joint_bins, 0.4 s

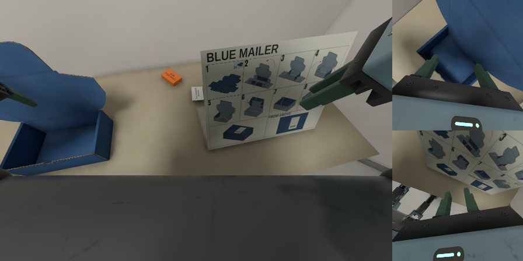R joints 153 59 -85 136 -68 92 30, 366 -214 266, 24 9 -97, 74 -66 12, 31. L joints 142 89 -88 142 -101 108 96, 369 428 202, 32 35 -88, 75 -67 0, 86. Torso joints 342. Base. Head 0 62. Camera 200 0 444, 47 0 -88, 0 -100 0

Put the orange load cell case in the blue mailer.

128 128 128 128 128 128 128 71 128 128 128 128 128 128 128 200 128 136 75 119 128 128
